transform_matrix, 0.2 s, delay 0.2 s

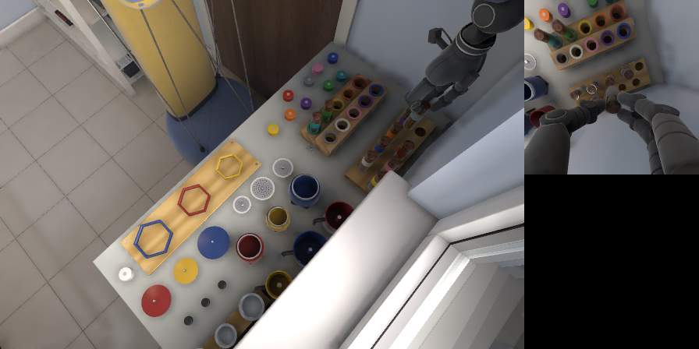R 870 75 1019, 1 0 -100, 47 88 0, 18, tips 0 -21 176, 15 18 178, -15 21 178. Base. Camera 866 -471 1655, -26 24 -94, 76 65 -4
matrix: -0.881 0.472 0.008 0.870 0.472 0.881 -0.004 0.075 -0.009 0.000 -1.000 1.019; gripper: 0.018; thumb: 0.000 -0.021 0.176; index: 0.015 0.018 0.178; middle: -0.015 0.021 0.178
base: 0.000 0.000 0.000

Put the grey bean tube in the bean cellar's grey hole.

matrix: -0.881 0.473 -0.001 0.791 0.473 0.881 -0.004 0.013 -0.001 -0.005 -1.000 1.012; gripper: 0.003; thumb: 0.000 -0.008 0.171; index: 0.015 0.008 0.174; middle: -0.015 0.010 0.174
